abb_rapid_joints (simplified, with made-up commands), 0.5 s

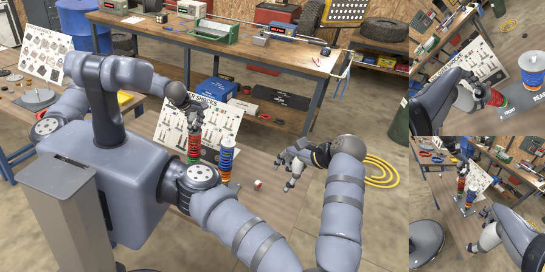R joints 85 121 -62 121 136 -82 -17, 261 -401 1122, -17 28 -94, 87 50 0, 48, tips 15 4 124, 15 90 125, 6 44 74, -10 40 66, -22 39 60. L joints 105 18 -95 112 66 -83 90, 485 -29 1036, 0 -1 -100, -99 12 0, 36, tips 16 -21 125, 24 -72 125, 7 -72 125, -10 -40 64, -21 -39 59. Torso joints 671. Base. Camera -372 -400 1687, 75 29 -60, 39 -92 5
T_ROB_R: MoveAbsJ [85.2,120.6,-61.5,120.6,135.8,-81.8,-17.1], v10, fine, tool0;
T_ROB_R: g_MoveTo 48.2;
T_ROB_R: Set_thumb [15.1,3.5,124.2];
T_ROB_R: Set_index [15.2,89.7,125.5];
T_ROB_R: Set_middle [6.3,43.7,74.1];
T_ROB_R: Set_ring [-10.1,40.0,66.2];
T_ROB_R: Set_little [-21.6,39.0,59.5];
T_ROB_L: MoveAbsJ [105.2,18.3,-94.5,112.1,66.5,-82.9,89.7], v10, fine, tool0;
T_ROB_L: g_MoveTo 35.7;
T_ROB_L: Set_thumb [15.6,-21.1,124.6];
T_ROB_L: Set_index [24.2,-71.7,124.8];
T_ROB_L: Set_middle [6.5,-72.0,124.8];
T_ROB_L: Set_ring [-9.8,-40.1,64.1];
T_ROB_L: Set_little [-21.0,-39.2,59.2];
Set_torso [670.9];
Set_base [0.0,0.0,0.0];

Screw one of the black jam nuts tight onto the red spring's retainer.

T_ROB_R: MoveAbsJ [85.2,120.6,-61.6,120.5,135.8,-81.8,-17.2], v10, fine, tool0;
T_ROB_R: g_MoveTo 47.9;
T_ROB_R: Set_thumb [15.1,3.6,124.3];
T_ROB_R: Set_index [15.2,89.9,125.5];
T_ROB_R: Set_middle [6.3,43.0,73.6];
T_ROB_R: Set_ring [-10.1,40.0,66.4];
T_ROB_R: Set_little [-21.0,39.2,59.0];
T_ROB_L: MoveAbsJ [106.4,13.2,-95.7,109.0,68.8,-91.5,103.6], v50, fine, tool0;
T_ROB_L: g_MoveTo 31.9;
T_ROB_L: Set_thumb [15.4,-25.5,124.6];
T_ROB_L: Set_index [23.6,-68.4,125.6];
T_ROB_L: Set_middle [6.5,-68.5,125.2];
T_ROB_L: Set_ring [-9.8,-40.2,65.8];
T_ROB_L: Set_little [-20.7,-39.1,59.4];
